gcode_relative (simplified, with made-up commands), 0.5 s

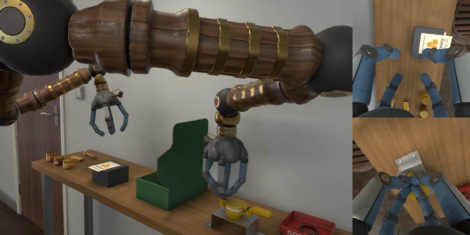R 620 -69 962, 0 -1 -100, 61 -79 0, 4, tips 0 -13 176, 14 -2 177, 1 11 176, -14 2 177. L 480 522 1065, 15 -23 -96, -42 -90 15, 69, tips 0 44 179, 44 0 178, 0 -44 178, -44 0 179. Base. Camera 26 -686 1317, 55 82 -15, 84 -55 3

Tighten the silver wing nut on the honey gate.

T1 G91 G1 X0.3 Y-0.3 Z10.2 A0.0 B0.0 C0.0 S37.7
T1 M100 (thumb) 0.0 -11.8 1.3
T1 M100 (index) 13.1 0.5 1.7
T1 M100 (middle) -0.2 12.9 1.4
T1 M100 (ring) -12.6 -0.6 1.6
T2 G91 G1 X0.0 Y0.0 Z0.0 A0.0 B0.0 C0.0 S69.2
